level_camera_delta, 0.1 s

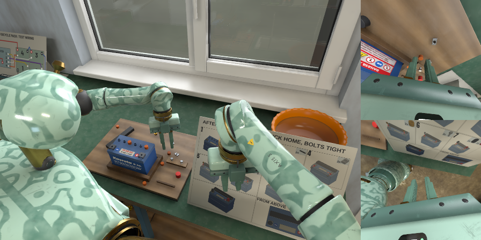R 85 544 368, 1 100 0, 100 -1 4, 21. L -103 715 675, 4 96 -27, 99 0 13, 20. Base. Camera 772, -5 66 75, 100 8 0

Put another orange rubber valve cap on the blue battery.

R500500500 L501517495 B500500500
